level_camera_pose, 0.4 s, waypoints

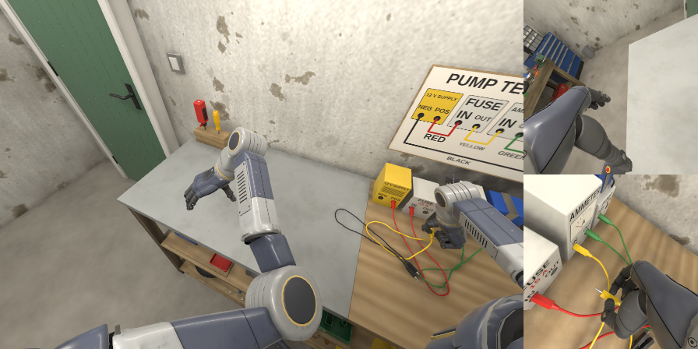R 558 635 335, -16 96 24, 87 25 -42, 0, tips 18 36 106, 19 57 107, 7 45 63, -10 43 56, -22 42 51. L -146 491 376, 1 100 1, 100 -1 3, 96, tips 15 12 123, 21 -106 124, 4 -106 125, -13 -107 122, -28 -104 102. Base. Camera 687, 0 72 70, 100 0 0
R640659334484596524587525458000t500500500i500500500m500500500r500500500l500500500 L464623344501600501600499503096t500500500i500500500m500500500r500500500l500500500 B500500500

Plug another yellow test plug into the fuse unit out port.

R643662342484595526589526462000t504521486i504480486r500499500
